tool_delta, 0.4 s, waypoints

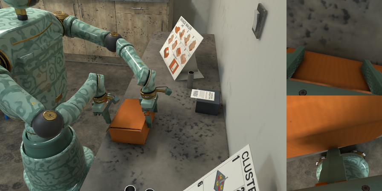R -177 723 814, 17 99 -4, -26 0 -97, 0. L 31 697 805, 13 99 -3, -27 0 -96, 100. Base. Camera 758, -1 58 81, 100 2 0

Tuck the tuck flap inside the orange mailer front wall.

R511500481500501500500 L499501500500500501500 B500500500
